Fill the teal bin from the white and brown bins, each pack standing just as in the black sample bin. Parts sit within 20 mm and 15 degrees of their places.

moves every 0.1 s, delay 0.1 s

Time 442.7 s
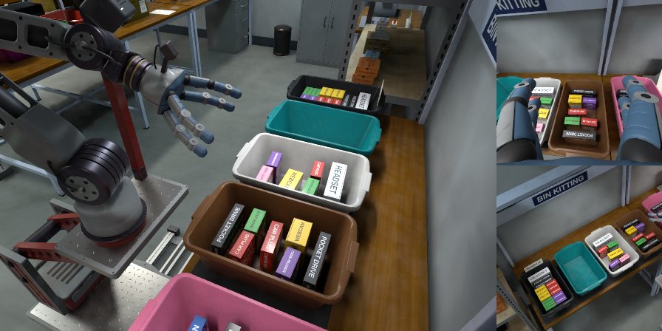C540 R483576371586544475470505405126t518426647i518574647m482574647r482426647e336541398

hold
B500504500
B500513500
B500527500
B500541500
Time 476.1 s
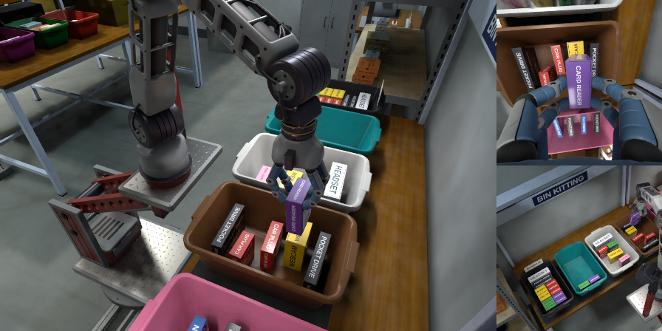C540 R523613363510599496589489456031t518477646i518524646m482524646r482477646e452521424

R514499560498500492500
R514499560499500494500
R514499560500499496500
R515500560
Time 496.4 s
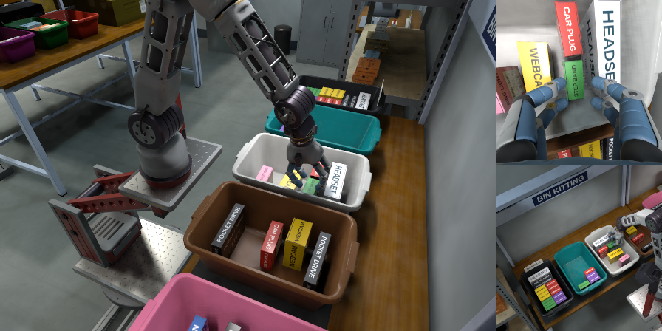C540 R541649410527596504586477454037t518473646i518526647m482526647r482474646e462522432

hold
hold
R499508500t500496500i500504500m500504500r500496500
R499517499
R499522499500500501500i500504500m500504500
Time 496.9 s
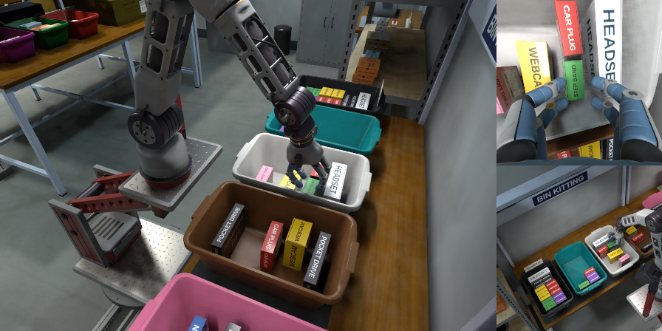C540 R541651409527596504586477455038t518473646i518527647m482527647r482473646e463523432

R500520499
R500517500
R500514500
R500508500
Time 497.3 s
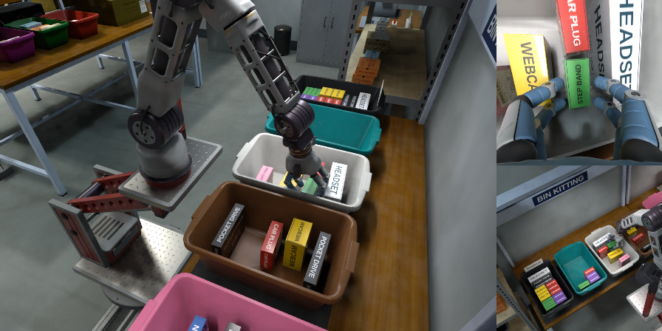C540 R541659409526596504586478455045t518469646i518530647m482530647r482470646e469525430

R500503500
hold
hold
Rt500501500i500498500m500498500r500501500
Rt500505500i500495500m500495500r500504500
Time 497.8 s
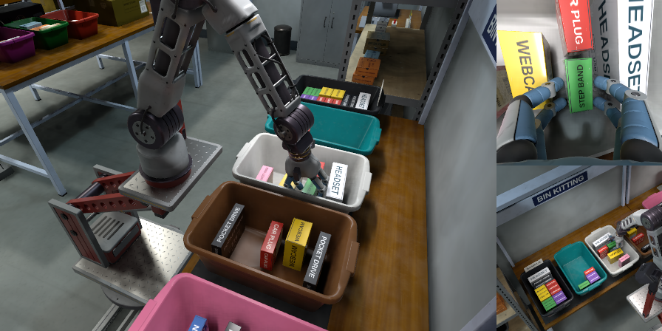C540 R541661409526596504586478455045t518469646i518530647m482530647r482470646e470526429

Rt500508500
Rt500504500i500495500m500495500r500504500
Rt500504500i500495500m500495500r500504500
Rt500499500i500499500m500495500r500504500
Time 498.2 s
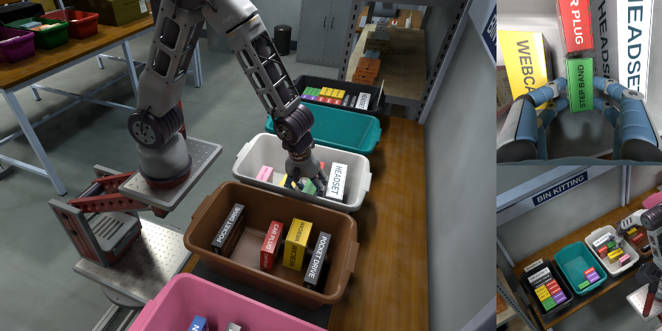C540 R541661409526596504586478455035t518475647i518526647m482526647r482474646e470526429

Rt500502500i500497499m500497499r500502500
Rt500506499i500492498m500493498r500507499
Rt500510497i500487496m500488496r500512496
Rt500510497i500486496m500487496r500513496
R500499500
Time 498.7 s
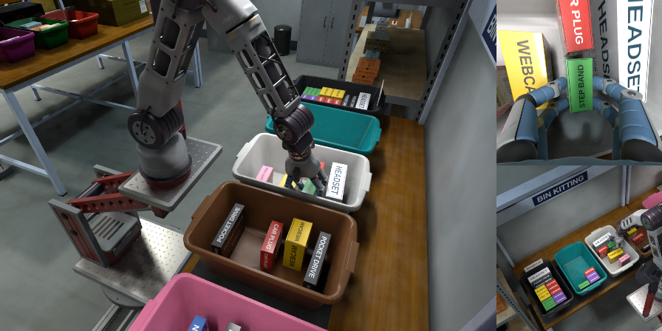C540 R541661409526596504586478455032t518476646i518524646m482524646r482476646e470526429

R500490500
R500479500
R500463500
R501451500
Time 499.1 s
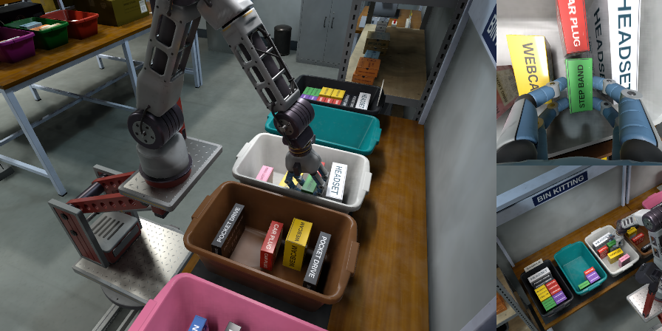C540 R541655409526596504586478455032t518476646i518524646m482524646r482476646e468525430

R501441501500499499500
R501440504499496499500
R502441514496487498500
R506448525493477496500
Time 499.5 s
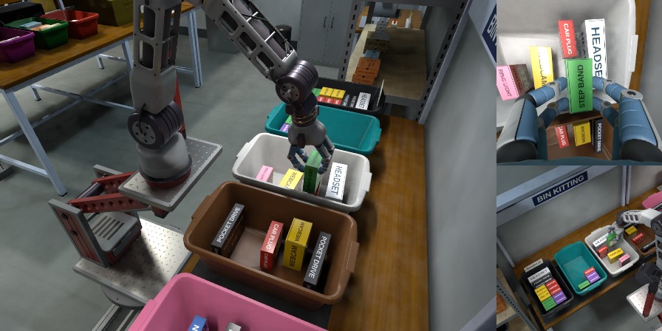C540 R541632410528596503588476459032t518476646i518524646m482524646r482476646e453519436

R509463538489466493500
R511480545486458491500
R512491550484455492500
R512496550483455494500
